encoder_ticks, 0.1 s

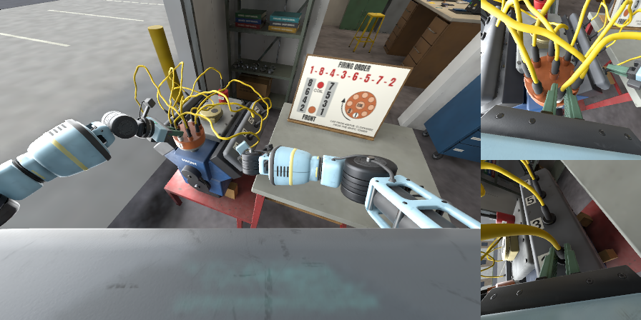R joints 75 13 -97 77 8 -59 145, 610 -28 859, 80 6 -59, -43 -62 -65, 15. L joints 70 53 -67 90 79 -38 -11, 607 252 972, 58 -49 -66, -65 -76 -1, 14. Torso joints 500. Base. Head 0 52. Camera 113 0 1418, 62 0 -79, 0 -100 0
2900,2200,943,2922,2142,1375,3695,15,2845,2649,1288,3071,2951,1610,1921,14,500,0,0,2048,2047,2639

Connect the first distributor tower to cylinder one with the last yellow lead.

2899,2202,942,2925,2145,1379,3695,0,2844,2650,1288,3071,2949,1610,1923,0,501,0,0,2048,2048,2639
